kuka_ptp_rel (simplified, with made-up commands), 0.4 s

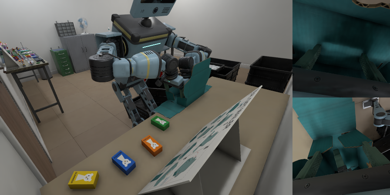R joints 118 43 -94 116 -85 67 -19, 441 -102 78, -4 35 -94, -100 0 4, 92. L joints 100 17 -84 105 -118 94 -94, 464 14 16, 18 0 -98, -1 100 0, 88. Torso joints 376. Base. Camera 870 -717 478, -64 58 -50, 69 72 -5

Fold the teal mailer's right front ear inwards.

R: PTP_REL {A1 -0.14, A2 -0.34, A3 -0.30, A4 -0.32, A5 -2.26, A6 -0.72, A7 0.10}
R: GRIP(71.0)
L: PTP_REL {A1 3.29, A2 7.62, A3 8.97, A4 8.40, A5 9.67, A6 4.06, A7 5.93}
L: GRIP(88.2)
